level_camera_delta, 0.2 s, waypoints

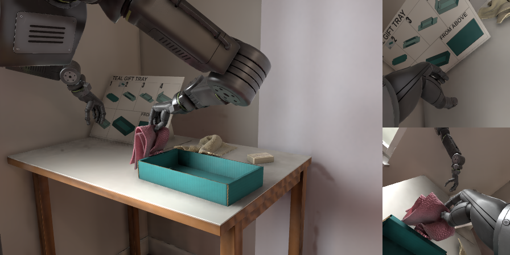R -108 213 1012, -31 91 26, -70 -41 59, 0, tips 16 40 102, 19 54 107, 0 48 105, -11 42 103, -23 43 92. L -360 230 1251, -5 100 -7, -53 -9 -84, 44, tips 13 -11 104, 17 -68 105, 3 -68 105, -11 -68 103, -24 -69 91. Base. Camera 1082, 0 20 98, 100 1 0

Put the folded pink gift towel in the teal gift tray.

R515514488503500504500t505535473i497468484m504487493r500500500l500500500 L500500500500500500501t500500500i500499500m500500500r500500500l500500500 B500500500
